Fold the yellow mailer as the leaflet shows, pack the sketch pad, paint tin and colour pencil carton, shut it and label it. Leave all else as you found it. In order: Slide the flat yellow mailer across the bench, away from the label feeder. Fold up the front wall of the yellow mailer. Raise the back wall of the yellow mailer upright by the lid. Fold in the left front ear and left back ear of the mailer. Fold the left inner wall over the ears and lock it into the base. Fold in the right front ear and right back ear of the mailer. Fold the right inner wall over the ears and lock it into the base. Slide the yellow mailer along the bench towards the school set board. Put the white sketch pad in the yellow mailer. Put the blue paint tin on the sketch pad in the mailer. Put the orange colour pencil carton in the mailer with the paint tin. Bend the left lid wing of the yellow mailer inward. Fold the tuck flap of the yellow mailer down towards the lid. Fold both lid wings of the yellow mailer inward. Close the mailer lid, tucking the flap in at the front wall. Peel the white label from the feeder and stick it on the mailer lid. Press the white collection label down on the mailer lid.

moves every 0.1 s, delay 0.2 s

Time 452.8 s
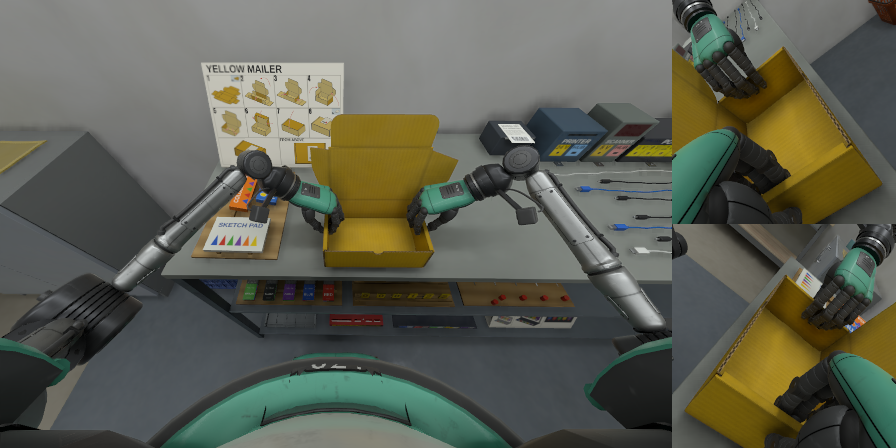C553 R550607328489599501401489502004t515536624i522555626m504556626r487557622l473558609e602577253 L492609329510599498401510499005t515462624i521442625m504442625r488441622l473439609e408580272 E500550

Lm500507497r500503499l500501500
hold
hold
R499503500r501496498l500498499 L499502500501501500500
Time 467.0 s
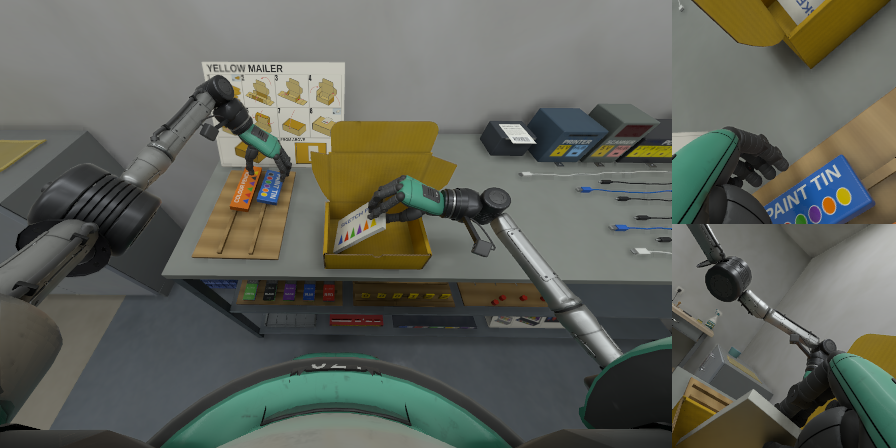C554 R520594327425566512435425511005t515529624i522549625m505550624r487548622l472549609e596587243 L450606375481598501402481507072t515497625i521410625m504410625r487410622l472409608e422554298 E500550

R513518500497500482500 L503509499t500503500i500498500m500499500
R512519500498500482500 L505519499500500499500m500499500
R511521500498500482500t502518495 L504523500
R510520500497500483500 L500521500
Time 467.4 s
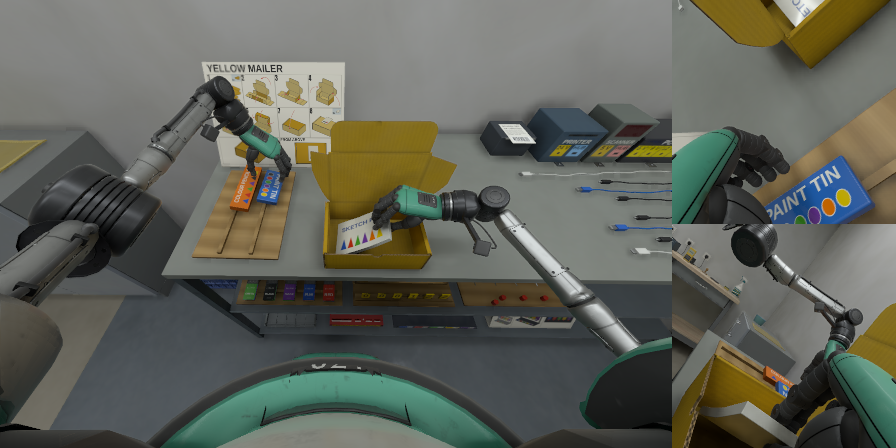C553 R524602327441580509421440513005t514528624i522548625m505549624r487548622l472548609e601582245 L450607375481598502402481507064t515492625i521413625m504412625r487410622l472409608e422554298 E500550

R506513500498500489500 L497519500
R503505500499500495500 L497518500
L498511501
L499504500
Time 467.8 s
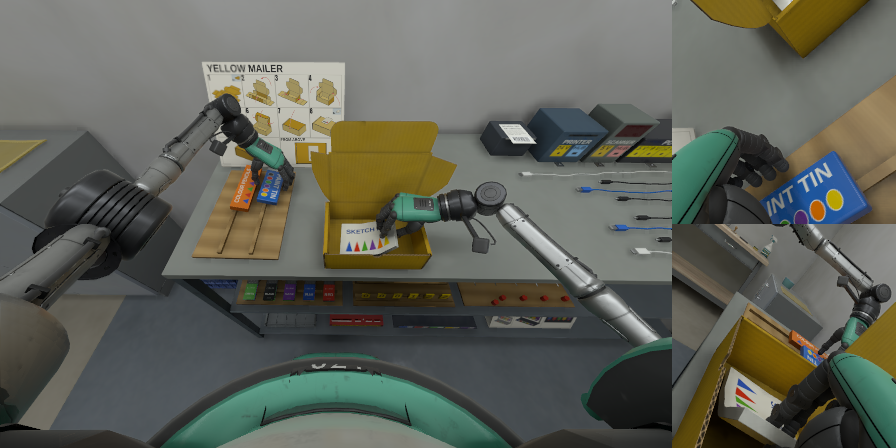C553 R529610327459591507410458515006t514527625i522548625m505549624r487548622l472548609e604578248 L451616374481598501402481507069t515495625i521411625m504411625r487410622l472409608e425556298 E500550

Rt503519495
Li500499500
hold
R501503500499500497500t501510498i498495498m500499500r500498499 L499502500t500497500i500505500m500505500r500505500l500505501
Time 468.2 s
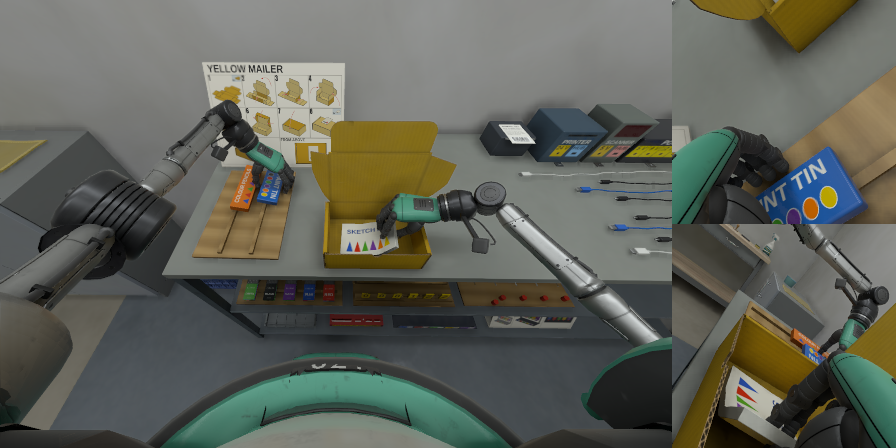C553 R529610327459591507410458515006t515527625i522548625m505549624r487548622l472548609e604578248 L450618375482598502402482507069t515495625i521412625m504411625r487410622l472409608e426556298 E500550

R503506500499500494500t499500500i500500501m500499500r500500501 L499499500
R503508500499500491500t500499500i500501500m500501500r500501500l500501500 L499498501i500505500m500505500r500505500l500505500
R501507501499500490500i501501500m500502500r500502500l500502500 Lt500497500i500505500m500505500r500505500l500504500
R500507500498500490500t500503499i501504501m500502499r500503500l500503500 L500498500i500505500m500505500r500505500l500504500
